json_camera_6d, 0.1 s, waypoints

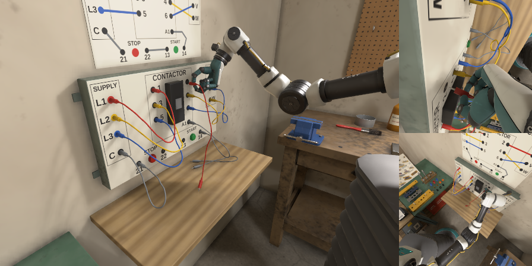R -28 -187 844, -88 41 -24, 24 81 53, 1, tips 18 34 106, 19 56 108, 6 45 63, -10 43 56, -22 42 50. Base. Camera 549, -2 -91 -41
{"arm": {"position": [-0.028, -0.187, 0.844], "rotation": [-0.410, -0.414, 0.813, 0.236, 0.813, 0.533], "gripper": 0.001, "thumb": [0.018, 0.034, 0.106], "index": [0.019, 0.056, 0.108], "middle": [0.006, 0.045, 0.063], "ring": [-0.010, 0.043, 0.056], "little": [-0.022, 0.042, 0.050]}, "base": [0.000, 0.000, 0.000]}

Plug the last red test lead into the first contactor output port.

{"arm": {"position": [-0.026, -0.187, 0.844], "rotation": [-0.410, -0.414, 0.813, 0.235, 0.813, 0.533], "gripper": 0.001, "thumb": [0.019, 0.041, 0.104], "index": [0.020, 0.050, 0.104], "middle": [0.006, 0.045, 0.063], "ring": [-0.010, 0.044, 0.055], "little": [-0.021, 0.041, 0.051]}, "base": [0.000, 0.000, 0.000]}
